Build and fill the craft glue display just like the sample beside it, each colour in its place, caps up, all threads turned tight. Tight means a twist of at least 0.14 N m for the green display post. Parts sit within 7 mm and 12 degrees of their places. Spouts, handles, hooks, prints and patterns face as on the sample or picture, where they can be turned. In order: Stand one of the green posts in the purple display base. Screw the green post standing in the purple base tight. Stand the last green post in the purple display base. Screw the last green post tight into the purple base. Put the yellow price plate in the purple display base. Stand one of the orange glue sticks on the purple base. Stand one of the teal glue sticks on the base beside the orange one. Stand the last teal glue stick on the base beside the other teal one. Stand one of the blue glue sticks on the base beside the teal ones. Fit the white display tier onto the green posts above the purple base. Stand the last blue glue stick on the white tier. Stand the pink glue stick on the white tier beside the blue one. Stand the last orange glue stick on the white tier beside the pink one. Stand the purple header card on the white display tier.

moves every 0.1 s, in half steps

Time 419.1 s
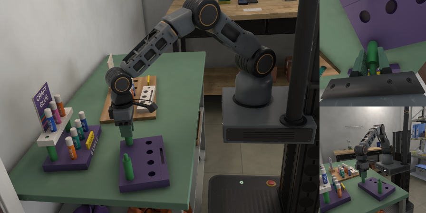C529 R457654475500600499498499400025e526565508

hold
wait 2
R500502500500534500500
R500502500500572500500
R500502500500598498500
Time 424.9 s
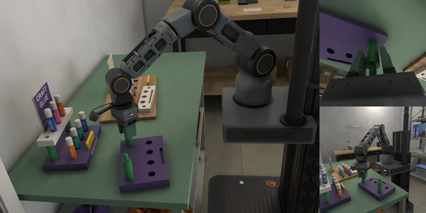C529 R457654475500600499434501575034e526566508

R500500500500388502500
R500500500500388502500
R500500500500388500500
R500500500500388500500
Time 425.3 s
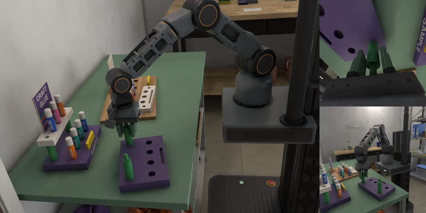C529 R457654475500600499400500501034e526566508

R500500500500386500500
R500500500500386500500
R500500500500388500500
R500500502500388500500
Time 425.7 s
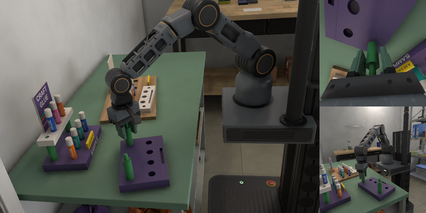C529 R457654475500600499432500427034e525566508

R500498502500388500500
R500500500500394500500
R500500500500406502500
R500500500500428500486
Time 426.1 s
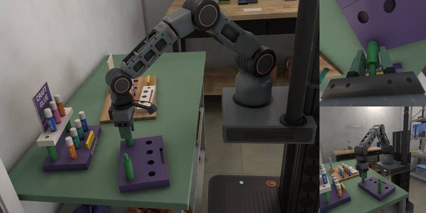C529 R457654475500600500499500400034e526566508

R500498500500462500500
R500500500
hold
hold
